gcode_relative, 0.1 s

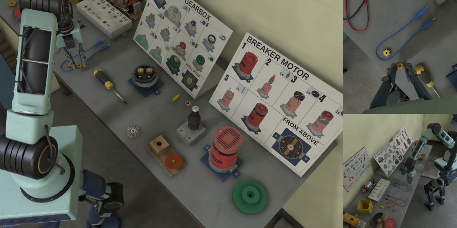R 49 528 56, 0 1 -100, 97 24 1, 25. Base. Camera 346 -371 1005, 5 55 -84, 100 -9 0

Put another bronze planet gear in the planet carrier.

G91 G1 X17.2 Y-6.3 Z11.7 A0.1 B-0.3 C-1.2 S0.0
